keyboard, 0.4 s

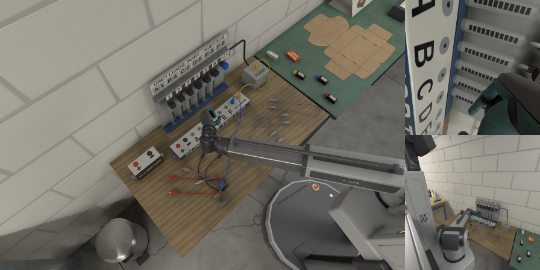R 47 1059 612, 63 44 64, -73 3 69, 11, tips 15 26 122, 15 69 123, 6 36 86, -8 31 78, -18 32 70. Base. Camera 1949, -2 90 43, 100 2 0

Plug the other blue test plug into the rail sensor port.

B -33 81 0.0
